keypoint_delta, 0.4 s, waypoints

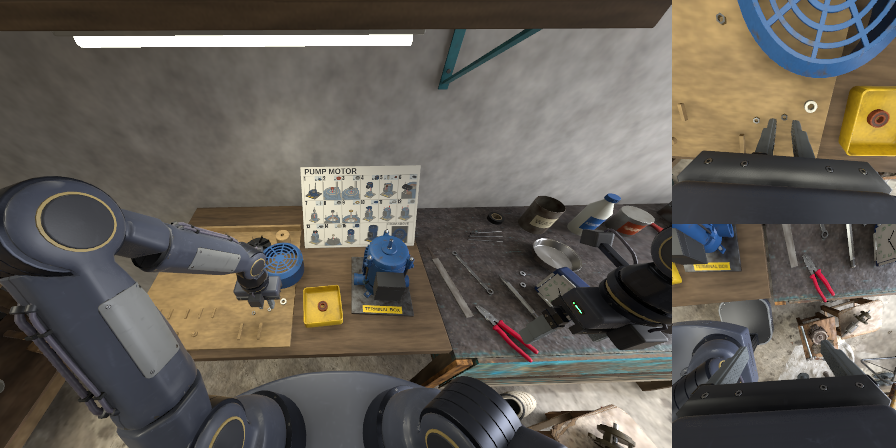R 373 403 133, 0 100 0, 100 0 3, 104. L -205 661 302, 0 100 0, 100 0 3, 21. Base. Camera 1575, 0 73 69, 100 0 0

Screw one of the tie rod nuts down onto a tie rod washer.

R500500500 L499532500502500501502500501 B500500500
